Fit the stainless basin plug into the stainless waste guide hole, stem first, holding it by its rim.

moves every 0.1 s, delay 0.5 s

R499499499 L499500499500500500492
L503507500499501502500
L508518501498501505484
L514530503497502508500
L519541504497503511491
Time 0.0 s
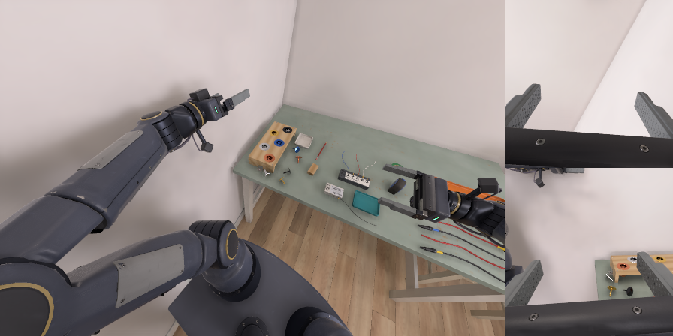C551 R588601315414507550549492587110e605553229 L484565369560507580424537553110e444544245

L521547505496504512500
L521550505495505513492
L520549505495505514500
L519549504495505514492
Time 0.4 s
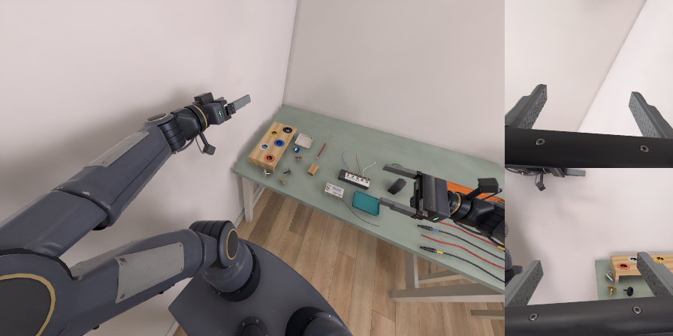C551 R588600314414507550549492587110e605553229 L486570369560512579423534554094e443543247

L518550505494506514500
L516551505494507515493
L513548506495508515500
L512547505494508514492
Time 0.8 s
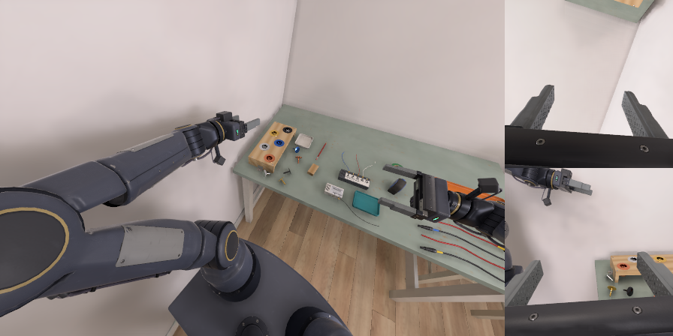C551 R588601314414507550550492587110e605553229 L494588371561526575421524557079e442539259

L510546505494508514500
L508543505494509514492
L507542505494509514500
L505539505494509513500
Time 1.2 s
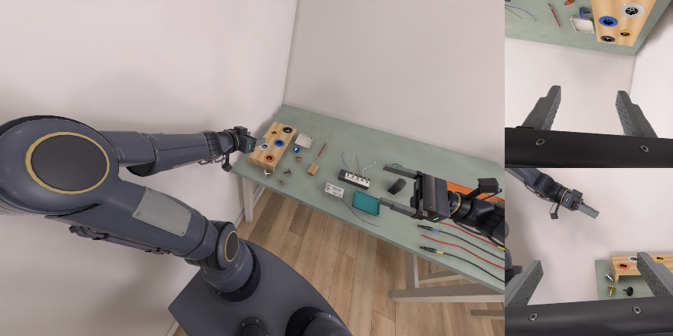C551 R588601314414507550550492587110e605553229 L503613374560547565423510563064e443536277

L504538504493510513500
L503535503493510512500
L502533503494511512500
L501533502493512512500
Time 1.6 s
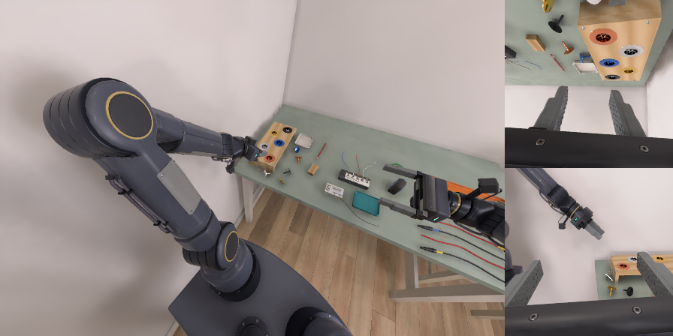C551 R588601314414507550550492587110e605553229 L507630376556563554430501572048e448537298

L500530501493511512500
L500527500493511511500
L500523499493511509500
L499519499494509508500
